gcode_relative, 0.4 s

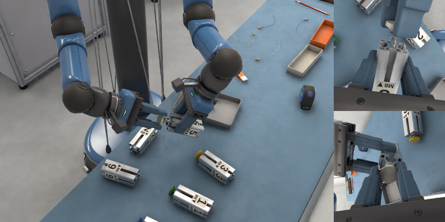R 611 37 161, 0 87 -49, 41 -45 -79, 29. L 611 91 135, 0 -50 -87, -100 0 0, 40. Camera 1245 -43 870, -68 11 -73, 16 99 0

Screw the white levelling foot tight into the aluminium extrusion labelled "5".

T1 G91 G1 X-0.3 Y-0.1 Z0.2 A-0.1 B-2.9 C1.8 S35.2
T2 G91 G1 X0.0 Y0.0 Z0.0 A0.0 B0.0 C0.0 S0.3
